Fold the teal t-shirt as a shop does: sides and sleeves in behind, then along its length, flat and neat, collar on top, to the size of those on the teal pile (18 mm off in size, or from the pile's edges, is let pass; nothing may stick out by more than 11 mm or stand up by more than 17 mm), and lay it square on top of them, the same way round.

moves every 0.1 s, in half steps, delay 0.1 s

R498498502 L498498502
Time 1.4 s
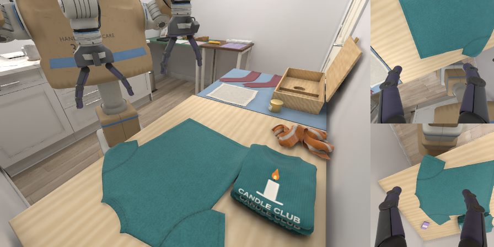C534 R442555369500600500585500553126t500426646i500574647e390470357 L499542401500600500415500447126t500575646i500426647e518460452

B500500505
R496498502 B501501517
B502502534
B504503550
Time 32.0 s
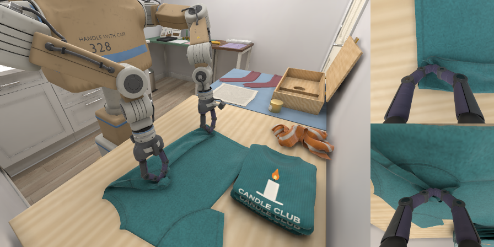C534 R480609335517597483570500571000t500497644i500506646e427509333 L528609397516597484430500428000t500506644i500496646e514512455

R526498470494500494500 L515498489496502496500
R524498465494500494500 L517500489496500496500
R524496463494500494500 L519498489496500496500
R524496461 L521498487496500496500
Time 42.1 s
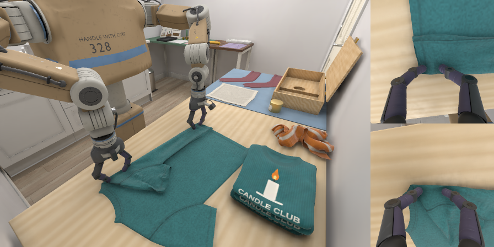C534 R443611344493599508570500571040t500471646i500528646e407511321 L513612411500600500430500429017t500518644i500485644e516512457

R489500511504500504500 L487500515t500496500i500504500
R487498513504500504500t500500501 L487500517t500500501i500498502
R487498513504500506500 L485500517t500501502i500496503
R487500513504500506500 L485500517i500496502
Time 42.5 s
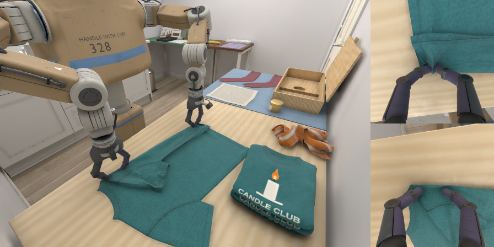C534 R441611346490599511570500571040t500471646i500528646e408511321 L511612413500600500430499429005t500513643i500492643e517512459

R489498511504498504500 L485500517t500501502i500496502
R489498511504498504500i500500501 L487500515
R491498511t500500499 L487500513
R493498510502500502500 L489502513
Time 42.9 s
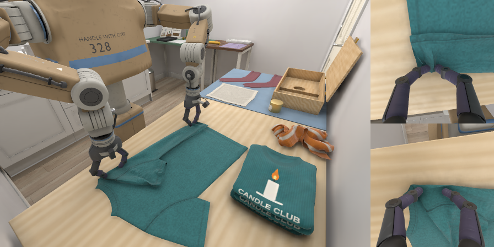C534 R439611347486598513570500572040t500472647i500528647e408511321 L508612416500600499430499429009t500513645i500488645e518512460

R494500508502500502500 L491502511i500499501
Rt500499500 Lt500502501
L498500506i500499501
R498498504
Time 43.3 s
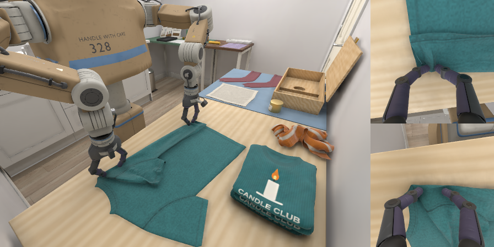C534 R438611348485598514570500571040t500472646i500528647e408512321 L507612417499600500430499429010t500514645i500487646e519512461

hold
L498502504
L500498502
hold
Lt500501500
hold
